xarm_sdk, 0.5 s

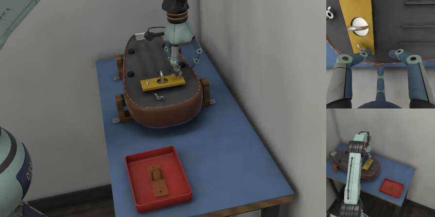R 546 209 152, 0 0 -100, 50 87 0, 46, tips 0 -32 147, 26 15 147, -26 15 146. Base. Camera 342 -883 767, 10 82 -57, 98 -19 -10
arm.set_servo_cartesian([546.3, 208.6, 151.7, -180.0, 0.1, 149.9])
arm.set_gripper_position(274)
arm.move_thumb(0.0, -32.1, 146.8)
arm.move_index(26.2, 15.1, 146.8)
arm.move_middle(-26.3, 15.2, 146.1)
base.move(0.0, 0.0, 0.0)

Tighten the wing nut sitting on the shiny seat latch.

arm.set_servo_cartesian([530.6, 177.5, 151.5, -180.2, 0.3, 150.2])
arm.set_gripper_position(265)
arm.move_thumb(0.0, -29.3, 146.2)
arm.move_index(26.5, 15.7, 146.6)
arm.move_middle(-26.4, 15.1, 146.1)
base.move(0.3, -0.1, 0.0)
